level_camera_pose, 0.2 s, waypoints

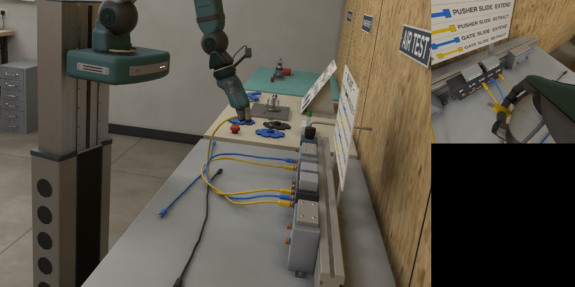R 114 344 1427, 29 84 46, 28 39 -88, 0, tips 18 36 106, 19 57 107, 6 40 64. Base. Camera 582, 2 28 96, 100 -9 0
R529586607529584546528539412000t500500500i500500500m500500500 B500500500

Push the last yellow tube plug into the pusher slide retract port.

R526588592535584542515540409000t503520487i504480487
